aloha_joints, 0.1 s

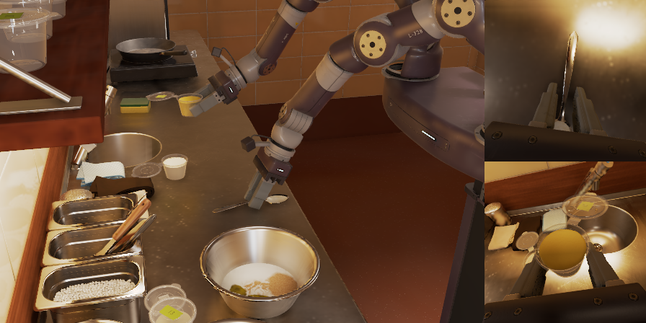R joints 40 25 74 51 115 42 32, 549 -426 155, 87 6 -49, 7 -100 -1, 57. L joints -50 48 58 38 130 -27 97, 447 -144 17, 44 3 -90, 6 -100 0, 26. Torso joints 870. Camera 697 915 676, -18 -87 -46, -98 21 0
[-0.864, 0.844, 1.020, 0.670, 2.265, -0.478, 1.693, 0.27, 0.703, 0.434, 1.284, 0.890, 2.011, 0.742, 0.565, 0.61, 0.870]

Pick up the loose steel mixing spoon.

[-0.861, 0.855, 1.024, 0.657, 2.252, -0.475, 1.703, 0.25, 0.703, 0.435, 1.282, 0.889, 2.010, 0.741, 0.567, 0.54, 0.870]
